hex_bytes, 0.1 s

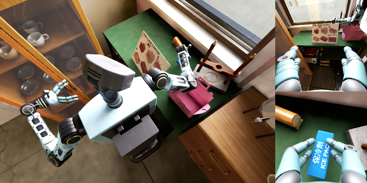R 346 981 781, 38 86 35, 68 0 -73, 25, tips 19 -23 129, 19 19 129, -19 31 131, -19 -31 131. L -474 701 353, 70 32 63, 64 11 -76, 112, tips 19 66 131, 19 -66 131, -19 -66 131, -19 66 131. Base. Camera 1065, -7 90 43, 100 8 0

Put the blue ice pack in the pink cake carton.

7F88067EC80E7FE7E7C78800800800800800800800800800800800800800800800800800800000800800800800800800800800800800800800800800800
